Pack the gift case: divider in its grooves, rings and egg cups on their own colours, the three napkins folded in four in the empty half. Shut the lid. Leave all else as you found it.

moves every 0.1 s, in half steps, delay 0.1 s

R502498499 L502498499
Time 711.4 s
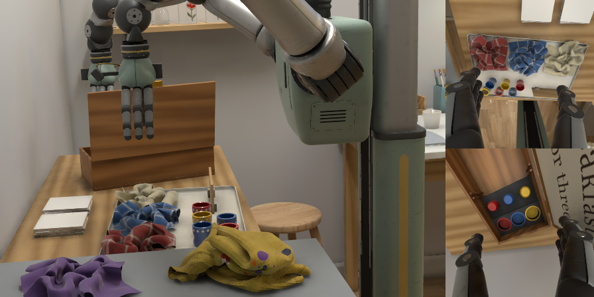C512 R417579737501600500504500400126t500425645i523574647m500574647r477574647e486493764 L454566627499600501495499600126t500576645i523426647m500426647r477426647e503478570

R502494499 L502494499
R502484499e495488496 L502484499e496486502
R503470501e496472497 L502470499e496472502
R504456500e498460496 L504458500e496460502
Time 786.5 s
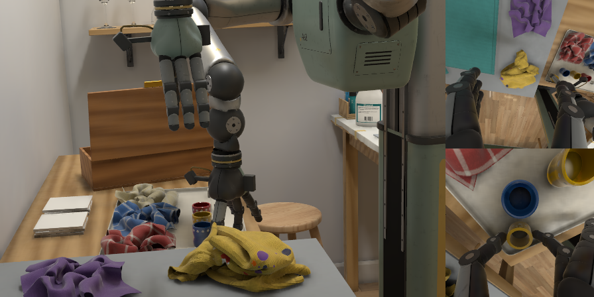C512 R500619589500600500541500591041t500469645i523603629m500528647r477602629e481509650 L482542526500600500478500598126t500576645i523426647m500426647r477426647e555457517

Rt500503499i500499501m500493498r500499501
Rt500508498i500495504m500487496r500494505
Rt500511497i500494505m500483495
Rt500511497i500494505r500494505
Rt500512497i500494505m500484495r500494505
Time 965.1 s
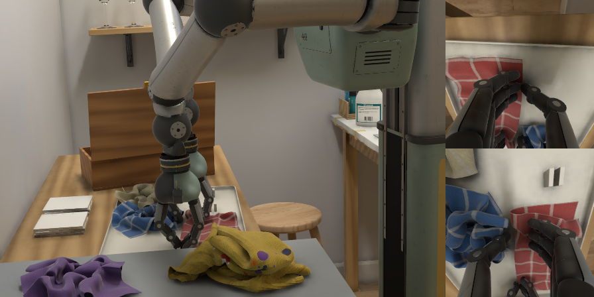C512 R478620633503600500600497501031t500474648i523523647m500523647r477522647e466500689 L474620593502600500400502499000t500510644i523491647m500494645r477491646e503503542

Rt500504502
Rt500508501 Lt500508500i500496499m500494501r500496499
R503506501501500497500t500512499 Lm500496500
Rt500513496 Lt500508500m500495500
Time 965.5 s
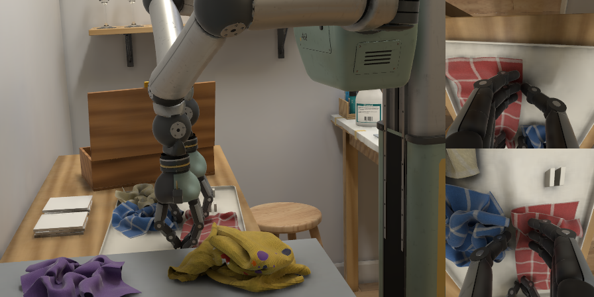C512 R478620633502600500600498501028t500477650i523523647m500523647r477522647e466500689 L474620593502600500400502499000t500511644i523490646m500494645r477491646e503503542

Rt500509497 Lt500509500i500494500m500495500r500494500
Rt500501498 Lt500509500i500494501m500494501r500494501
Rt500495498 Lt500509500i500493501m500494501r500493501
Lt500510500i500493501m500494501r500493501
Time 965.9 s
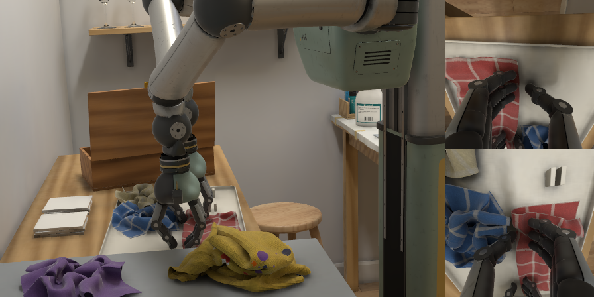C512 R478620633503600500600497501019t500486647i523523647m500523647r477522647e466500689 L474620593502600499400502499015t500520644i523484646m500487645r477485646e503503542

Rt500492500 Lt500510501m500494501r500494501
Rt500488502 Lt500503501m500494501
Rt500486503 Lt500498501m500495500
Rt500490503 Lt500493501
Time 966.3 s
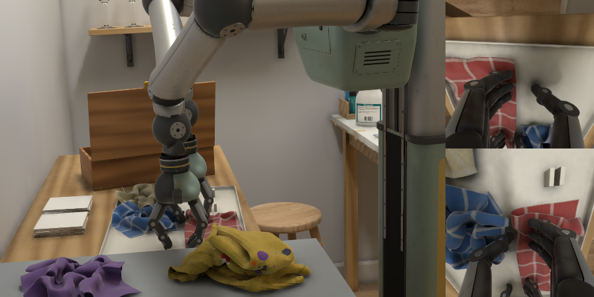C512 R478621633504600500600496501024t500481646i523523647m500523647r477522647e466501689 L474620593502600500400502499030t500529645i523478647m500481647r477479646e503503542

Rt500495503 Lt500491501
Rt500502502 Lt500491500r500499500
Rt500505502 L503502501t500492499
Rt500503497i500497500m500497500r500497500 L503502501t500495499
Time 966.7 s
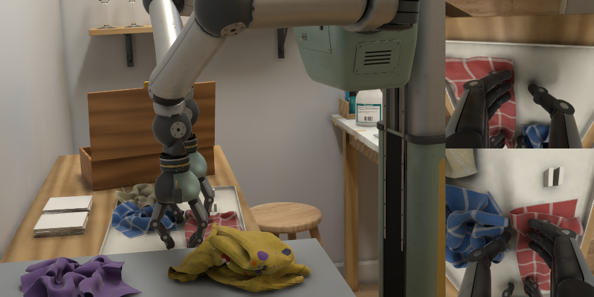C512 R478620633503600500600497501029t500476648i523523647m500523647r477522647e466500689 L474619593501600500400501499027t500522646i523478647m500478646r477478647e503503542

R503498501t500498496i500501500m500501500r500501500 L503500501t500500498
R504490503t500493495i500504500m500504500r500504500 L503496501t500506499
R503474501500502500500t500493497 L503492501t500508499
R504464498500506500500t500495499m500503500 L502488499t500507500
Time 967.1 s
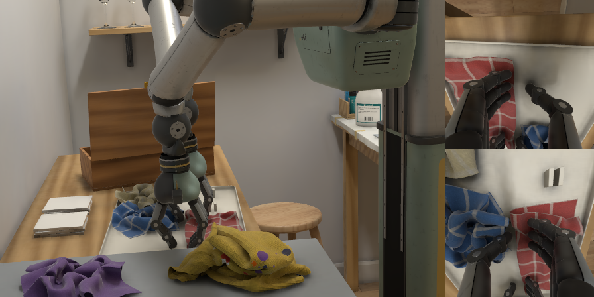C512 R478619633504600500600496501028t500477645i523523647m500523647r477523647e466500690 L474619593502600500400502499024t500520644i523478647m500478646r477478647e503503542

R509466495500514500500 L500484500t500503501
R511476494500522500500t500499501 L500480500t500500501
R512482493501528502500 L497478499
R512484493501534502500 L496476497
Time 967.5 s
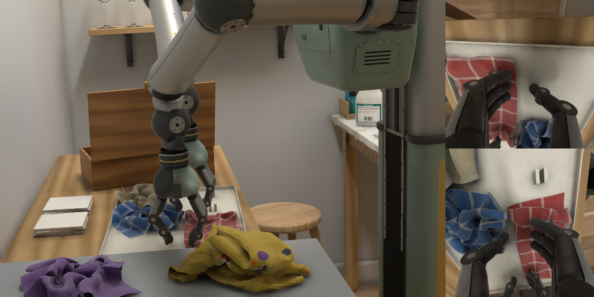C512 R479613632503600500600497491036t500472644i523526647m500526647r477526647e466496691 L473616592502600499400502499030t500526644i523478647m500478646r477477647e503501541

R513486491499536503500 L492474498
R513486491499536503500 L486472496
R514486492500536500500 L481470494
R514486492500536500500e502498490 L477466492
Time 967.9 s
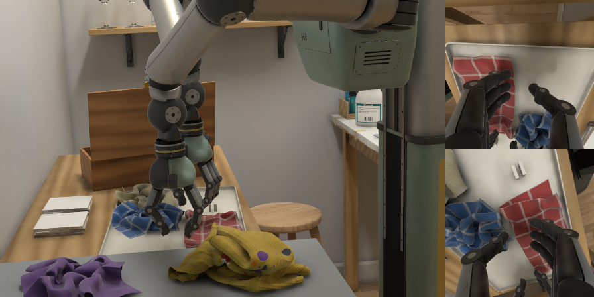C512 R482610630501600499594498466036t500472645i523526647m500526647r477526647e466497690 L471611592502600500400502499029t500525645i523478647m500478646r477477647e504498540

R513488491501536502500 L475466491
R513488491501536502500 L473466492
R513490491500536500500 L473470492
R513492486498536501500 L474472494500498500500
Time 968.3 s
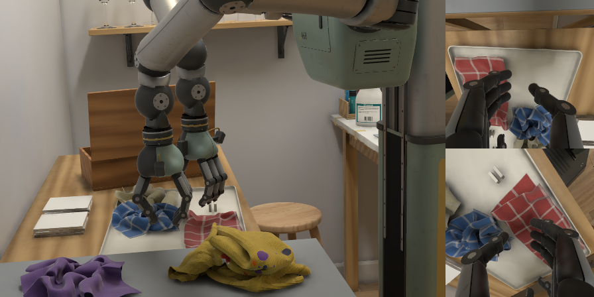C512 R484607628501600500581499441036t500472645i523526647m500526647r477526647e466497688 L466604590502600500400502499029t500525645i523478647m500478646r477477647e504493541

R511496483498536501500 L476478497
R512500480500536500500 L478482498501498502500
R513502477500536500500 L481484499
R513504477497536499500 L483486498
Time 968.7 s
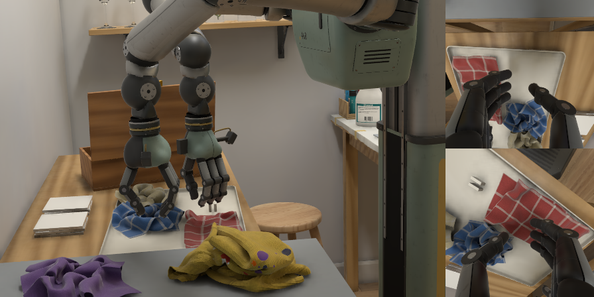C512 R486607624500600499562499421036t500472645i523526647m500526647r477526647e466499686 L460599588501600500400501498029t500525645i523478647m500478646r477477647e504491542

R511502478497536499500e503514485 L482488501498498501500
R510502481499536498500e504510482 L483490502e494494514
R512502480500536500500 L485490501501498502500e495494512
R513502477498536501500 L486490499501498502500
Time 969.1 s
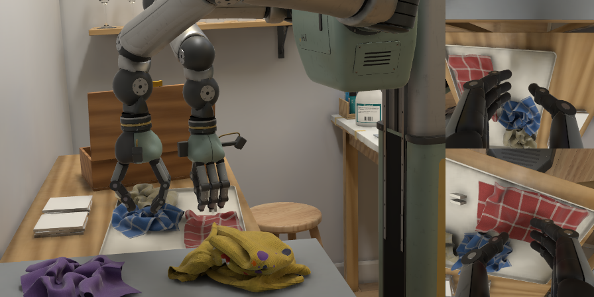C512 R489608619501600499538499408036t500472645i523526647m500526647r477526647e467502682 L456597588501600500400501497029t500525645i523478647m500478646r477477647e503490544

R513504477497536499500 L488492499
R511502478497534499500 L489492501
R509502486498524501500 L495494503
R505500493498516501500 L496496502
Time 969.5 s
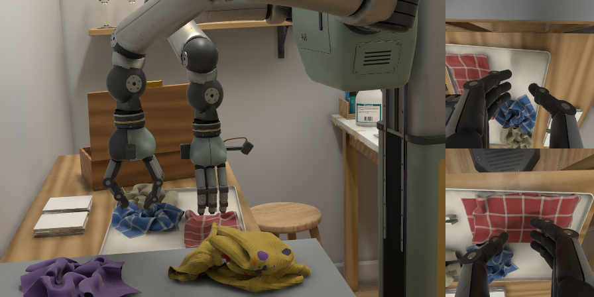C512 R491608614501600498512498401036t500472645i523526647m500526647r477526647e468506678 L453595588500600500400500496029t500525645i523478647m500478646r477477647e503489545

R503500496500508500500 L500498500498498501500
L501498502
R503498501500500500500 L504498503500500500500
hold
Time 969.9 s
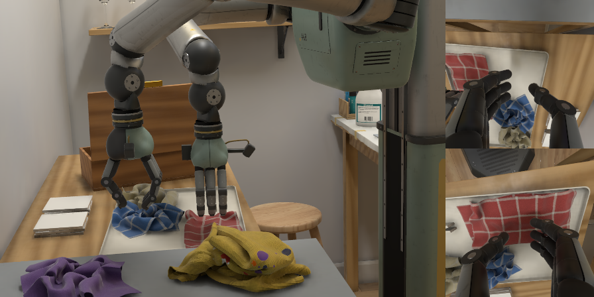C512 R491609613500600498505498400036t500472645i523526647m500526647r477526647e468507677 L452595588500600500400500495029t500525645i523478647m500478646r477477647e502489545

R502500504
R502508504
R502518504
R501528502
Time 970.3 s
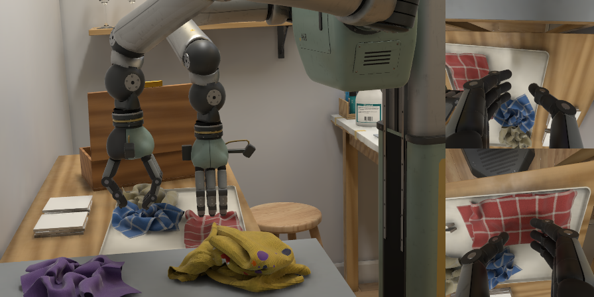C512 R491609613500600498505498400036t500472645i523526647m500526647r477526647e468507677 L452595588500600500400500495029t500525645i523478647m500478646r477477647e503489545

R502534504
R502532504
R502528504 L501498502
R501522502
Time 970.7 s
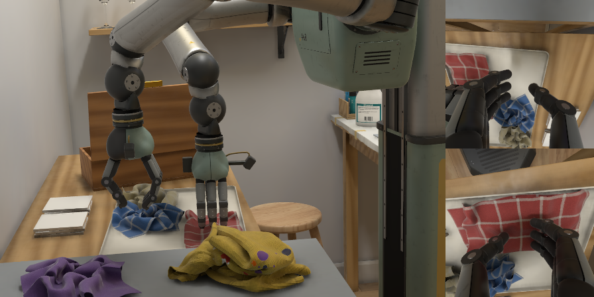C512 R492616613500600498505498400036t500472645i523526647m500526647r477526647e469512676 L452595588500600500400500495029t500525645i523478647m500478646r477477647e503489545

R501516502
R501510502
R501508502
hold
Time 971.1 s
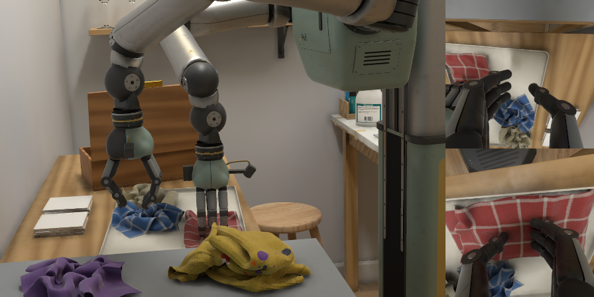C512 R491620613500600498505498400036t500472645i523526647m500526647r477526647e469515676 L452595588500600500400500495029t500525645i523478647m500478646r477477647e503489545

hold
hold
Rt500507501i500496501m500496501r500496501
Rt500508501m500495501
Rt500508501i500496501m500495500r500496501
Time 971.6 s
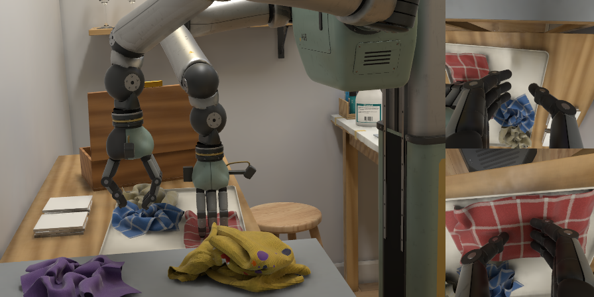C512 R491621613500600498505498400035t500473645i523526647m500525647r477526647e469515676 L452595588500600500400500495029t500525645i523478647m500478646r477477647e502489545

Rt500509500i500495501m500493500r500495501
Rt500510499i500494500m500493499r500495500
Rt500510499i500494500m500493499r500494500
Rt500511498i500493499m500493498r500493499
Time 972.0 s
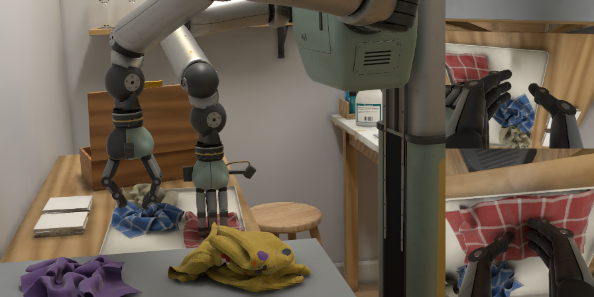C512 R491620613500600498505498400018t500482645i523521648m500518647r477520648e469515676 L452595588500600500400500495029t500525645i523478647m500478646r477477647e502489545

Ri500493499m500493498r500493499
Ri500494499m500493499r500493499
Rt500503499i500494499m500494499
Rm500494499
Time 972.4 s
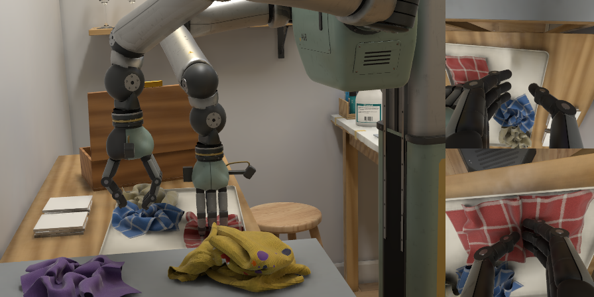C512 R491621613500600497505497400001t500492644i523514647m500511645r477513647e469515676 L452595588500600500400500495029t500525645i523478647m500478646r477477647e502489545

hold
hold
R501496502e500490496
R501490502e499488498
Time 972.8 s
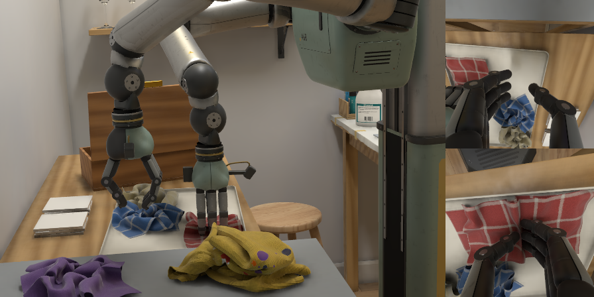C512 R491621613500600497505497400000t500491644i523510646m500509646r477510647e469515676 L452595588500600500400500495029t500525645i523478647m500478646r477477647e503489545

R503480501
R504472503
R502464504
R501456502
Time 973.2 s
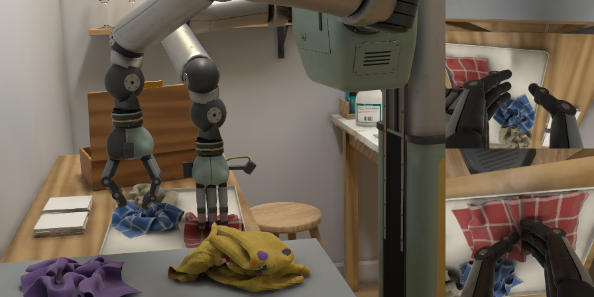C512 R492617613500600498505498400000t500491644i523510646m500509646r477510647e469512676 L452595588500600500400500495029t500525645i523478647m500478646r477477647e503489545

R504450503
R504446503
R503446505e498462508
R505446504e500448504
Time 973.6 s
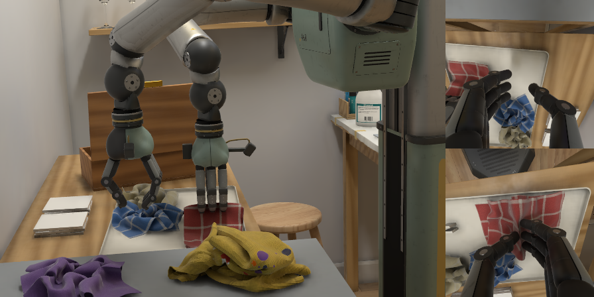C512 R492607614500600497505497400000t500491644i523510646m500509646r477510647e468506678 L452595588500600500400500495029t500525645i523478647m500478646r477477647e503489545

R506446506e504440500
R506446508502500499500e505444502
R507446510503500501500e506444503
R507450510504500500500e511442499
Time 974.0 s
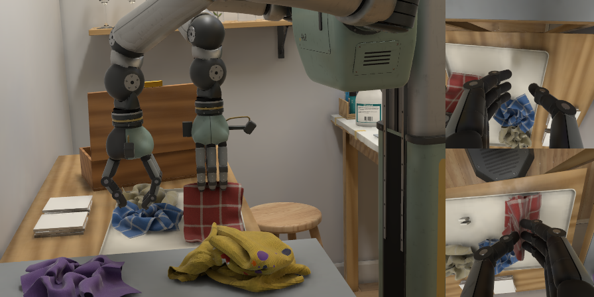C512 R492595615500600498505498400000t500491644i523510646m500509646r477510647e469494679 L452595588500600500400500495029t500525645i523478647m500478646r477477647e503489545

R506458508e511454499
R503470505
R502484504
hold
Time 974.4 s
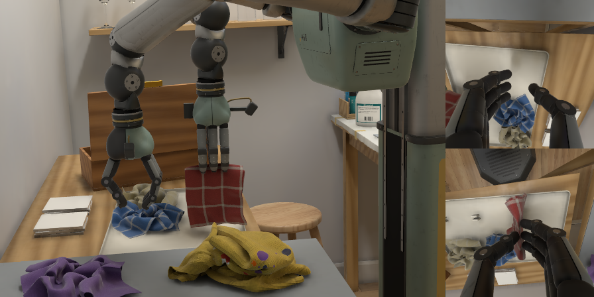C512 R493587616500600500505500400000t500491644i523510646m500509646r477510647e470484679 L452595588500600500400500495029t500525645i523478647m500478646r477477647e502489545

hold
hold
hold
hold
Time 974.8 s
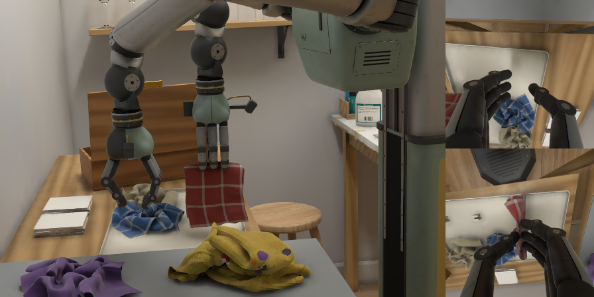C512 R493586616500600500505500400000t500491644i523510646m500509646r477510647e470484679 L452595588500600500400500495029t500525645i523478647m500478646r477477647e502489545

hold
hold
hold
hold
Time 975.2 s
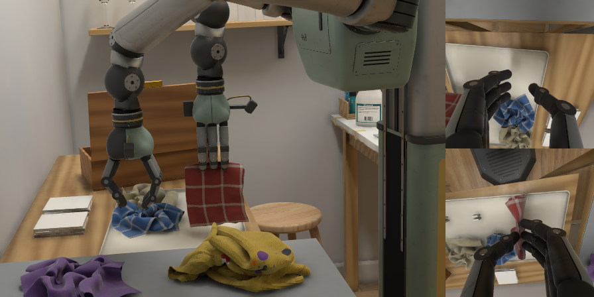C512 R493586616500600500505500400000t500491644i523510646m500509646r477510647e470484679 L452595588500600500400500495029t500525645i523478647m500478646r477477647e503489545

hold
hold
hold
hold
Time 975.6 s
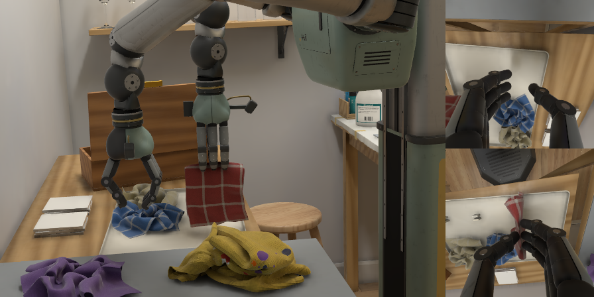C512 R493586616500600500505500400000t500491644i523510646m500509646r477510647e470484679 L452595588500600500400500495029t500525645i523478647m500478646r477477647e503489545

hold
hold
hold
hold
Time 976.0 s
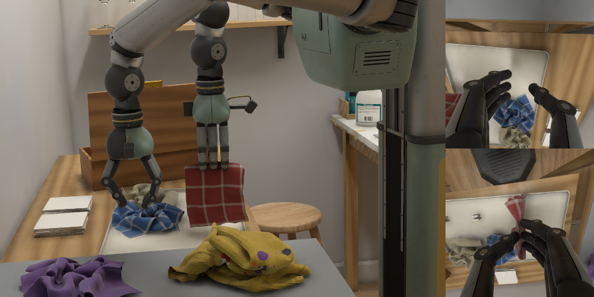C512 R493586616500600500505500400000t500491644i523510646m500509646r477510647e470484679 L452595588500600500400500495029t500525645i523478647m500478646r477477647e503489545

hold
hold
hold
hold
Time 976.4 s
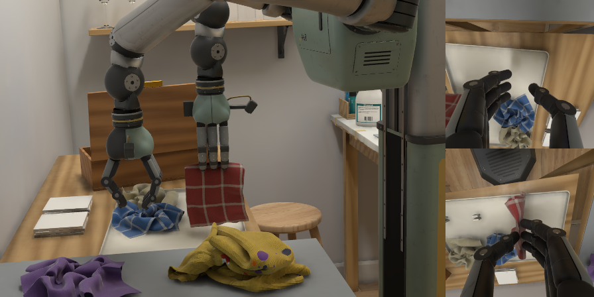C512 R493586616500600500505500400000t500491644i523510646m500509646r477510647e470484679 L452595588500600500400500495029t500525645i523478647m500478646r477477647e503489545

hold
hold
hold
hold
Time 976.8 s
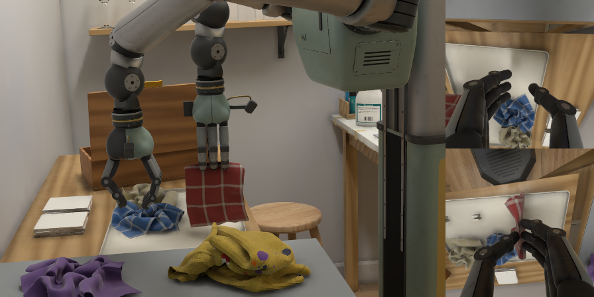C512 R493586616500600500505500400000t500491644i523510646m500509646r477510647e470484679 L452595588500600500400500495029t500525645i523478647m500478646r477477647e503489545

hold
Re499500498 L503500501e497500504
Re498498496 Le496496505
R503500501e498496496 Le496496505
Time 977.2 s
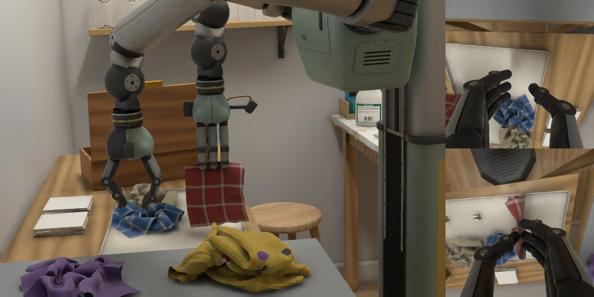C512 R493586616500600500505500400000t500491644i523510646m500509646r477510647e470484679 L452595588500600500400500495029t500525645i523478647m500478646r477477647e502489545

Re497494495 Le494496506
Re497494495 Le494494506
R501500502e497492495 Le492490506
Re497492495 Le492490506
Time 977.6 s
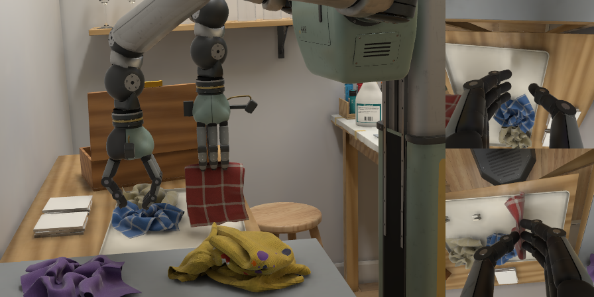C512 R493586616500600500505500400000t500491644i523510646m500509646r477510647e470482678 L452595588500600500400500495029t500525645i523478647m500478646r477477647e502487546

Re496490493 Le493490508
Re496490493 Le493490508
Re498488492 Le491488509
Re498488492 Le492488511
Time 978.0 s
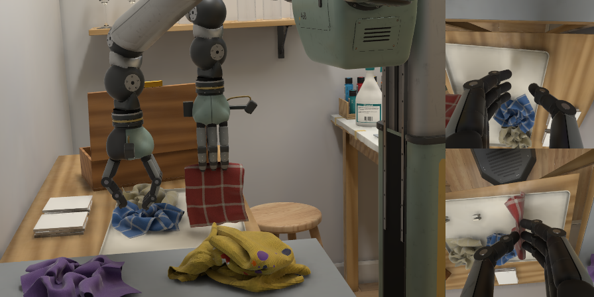C512 R493586616500600500505500400000t500491644i523510646m500509646r477510647e469479676 L452595588500600500400500495029t500525645i523478647m500478646r477477647e500484547

Re499486494 Le492486511
Re499488494 Le494488510
Re499488494 Le494488510
R501498502e501488493 Le495488512
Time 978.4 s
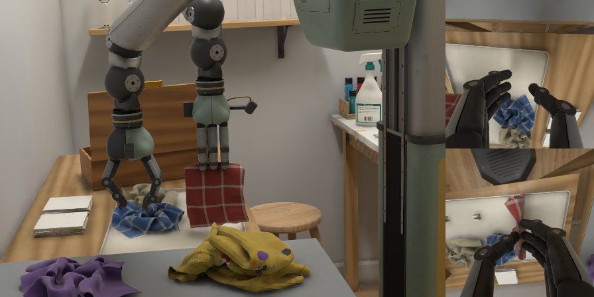C512 R493586616500600500505500400000t500491644i523510646m500509646r477510647e469476675 L452595588500600500400500495029t500525645i523478647m500478646r477477647e499481549

Re500490496 Le495492512
Re502490495 Le497492511
Re502488495 Le496488514
R501498502e502488495 L503498501e496490514
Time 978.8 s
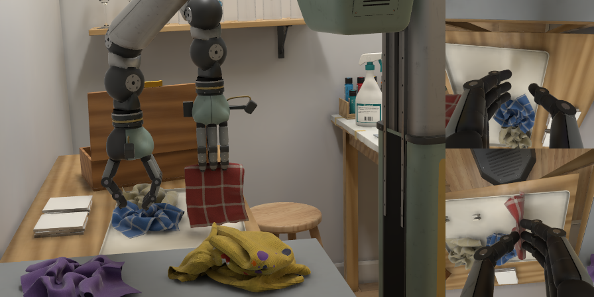C512 R493586616500600500505500400000t500491644i523510646m500509646r477510647e469474673 L452595588500600500400500495029t500525645i523478647m500478646r477477647e498478550

Re503490496 Le498494510
Re503494496 Le498494510
Re501496497 Le498494510
Re502496499 L503496501e498496508
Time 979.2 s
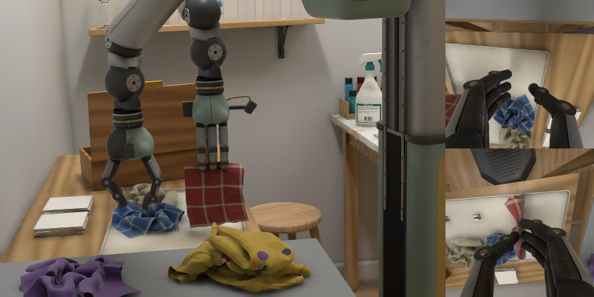C512 R493586616500600500505500400000t500491644i523510646m500509646r477510647e470471672 L452595588500600500400500495029t500525645i523478647m500478646r477477647e498476552

R501496502
L501496502
hold
hold
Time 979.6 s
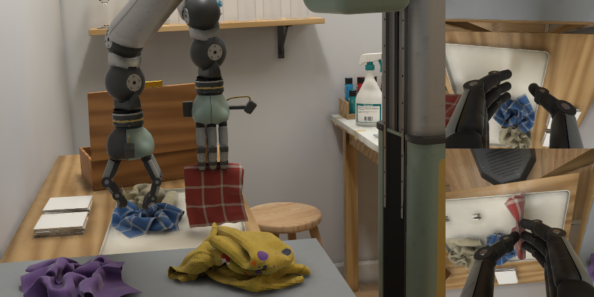C512 R493586616500600500505500400000t500491644i523510646m500509646r477510647e470471672 L452595588500600500400500495029t500525645i523478647m500478646r477477647e498475553

hold
hold
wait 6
R506498511500496500500
R507498521500488500500
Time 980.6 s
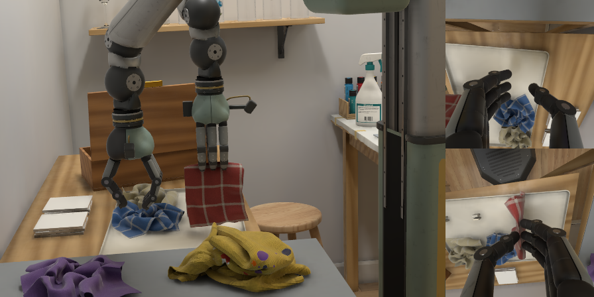C512 R493586616500600500505500400000t500491644i523510646m500509646r477510647e470471672 L452595588500600500400500495029t500525645i523478647m500478646r477477647e498475553

R509498538500478500500
R513498554501470502500
R515500562501466502500
R518500563500464500500
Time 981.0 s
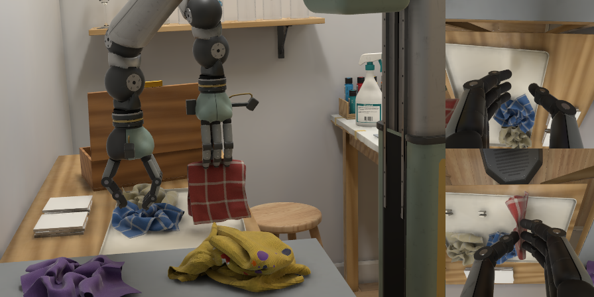C512 R495586624500600500520500402000t500491644i523510646m500509646r477510647e469469676 L452595588500600500400500495029t500525645i523478647m500478646r477477647e498475553

R517500566500464500500e489480538
R517498566500464500500e491482539
R517498566502464499500e489504556
R517500566502462499500e493518563
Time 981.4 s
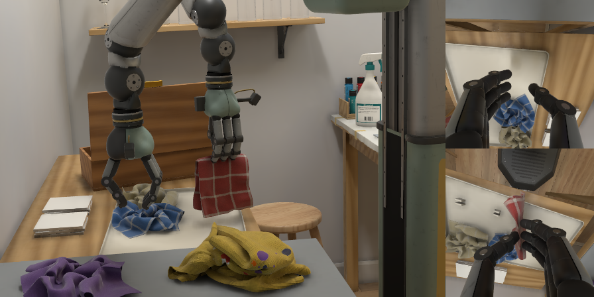C512 R498586638500600500545500411000t500491644i523510646m500509646r477510647e467466684 L452595588500600500400500495029t500525645i523478647m500478646r477477647e498475553

R517500566500462500500e494524574
R518500567500464500500e499522571
R517500566501464502500e499524575
R517502566501464502500e507536585
